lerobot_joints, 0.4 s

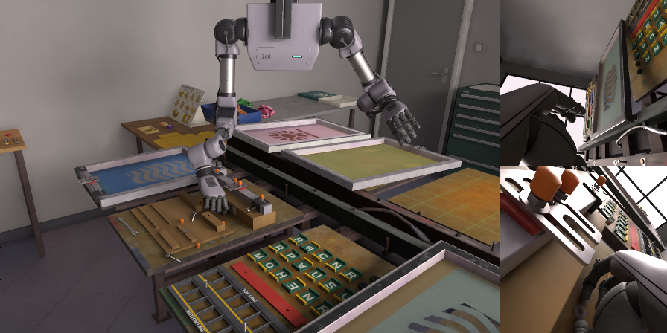R joints -1 1 89 26 -58 -51, 457 -220 -2, 8 -6 -99, 75 67 2, 13, tips 16 27 108, 23 65 109, 5 44 74, -11 40 66, -27 38 59. L joints -24 35 132 -11 -51 4, 427 413 282, 42 53 -74, -90 36 -26, 96, tips 15 12 123, 26 -105 124, 5 -106 125, -16 -106 122, -40 -102 103. Torso joints 707. Base. Camera 1685 23 668, -93 -9 -36, -9 100 0
{"right_j1.pos": -0.7, "right_j2.pos": 1.3, "right_j3.pos": 89.4, "right_j4.pos": 25.7, "right_j5.pos": -58.0, "right_j6.pos": -51.0, "right_grip.pos": 13, "right_thumb_x.pos": 15.5, "right_thumb_y.pos": 26.8, "right_thumb_z.pos": 108.1, "right_index_x.pos": 22.6, "right_index_y.pos": 65.3, "right_index_z.pos": 109.2, "right_middle_x.pos": 5.0, "right_middle_y.pos": 43.8, "right_middle_z.pos": 73.9, "right_ring_x.pos": -11.3, "right_ring_y.pos": 40.1, "right_ring_z.pos": 66.0, "right_little_x.pos": -27.0, "right_little_y.pos": 37.6, "right_little_z.pos": 59.2, "left_j1.pos": -23.9, "left_j2.pos": 35.0, "left_j3.pos": 132.2, "left_j4.pos": -10.6, "left_j5.pos": -51.4, "left_j6.pos": 3.7, "left_grip.pos": 100, "left_thumb_x.pos": 15.0, "left_thumb_y.pos": 12.0, "left_thumb_z.pos": 123.1, "left_index_x.pos": 25.9, "left_index_y.pos": -105.4, "left_index_z.pos": 124.4, "left_middle_x.pos": 5.0, "left_middle_y.pos": -106.2, "left_middle_z.pos": 125.3, "left_ring_x.pos": -16.1, "left_ring_y.pos": -106.3, "left_ring_z.pos": 121.7, "left_little_x.pos": -39.7, "left_little_y.pos": -102.0, "left_little_z.pos": 103.2, "t1.pos": 706.9, "forward.pos": 0.0, "left.pos": 0.0, "turn_left.pos": 0.0}

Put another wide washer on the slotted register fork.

{"right_j1.pos": -0.6, "right_j2.pos": 1.2, "right_j3.pos": 89.1, "right_j4.pos": 25.6, "right_j5.pos": -57.8, "right_j6.pos": -51.1, "right_grip.pos": 6, "right_thumb_x.pos": 15.5, "right_thumb_y.pos": 31.8, "right_thumb_z.pos": 108.0, "right_index_x.pos": 22.5, "right_index_y.pos": 61.2, "right_index_z.pos": 109.1, "right_middle_x.pos": 5.0, "right_middle_y.pos": 43.8, "right_middle_z.pos": 74.0, "right_ring_x.pos": -11.5, "right_ring_y.pos": 40.1, "right_ring_z.pos": 65.6, "right_little_x.pos": -27.4, "right_little_y.pos": 37.6, "right_little_z.pos": 58.8, "left_j1.pos": -23.9, "left_j2.pos": 35.0, "left_j3.pos": 132.2, "left_j4.pos": -10.6, "left_j5.pos": -51.5, "left_j6.pos": 3.8, "left_grip.pos": 100, "left_thumb_x.pos": 15.0, "left_thumb_y.pos": 12.0, "left_thumb_z.pos": 123.1, "left_index_x.pos": 25.9, "left_index_y.pos": -105.4, "left_index_z.pos": 124.4, "left_middle_x.pos": 5.0, "left_middle_y.pos": -106.2, "left_middle_z.pos": 125.3, "left_ring_x.pos": -16.1, "left_ring_y.pos": -106.3, "left_ring_z.pos": 121.7, "left_little_x.pos": -39.7, "left_little_y.pos": -102.0, "left_little_z.pos": 103.2, "t1.pos": 706.7, "forward.pos": 0.0, "left.pos": -0.1, "turn_left.pos": 0.0}
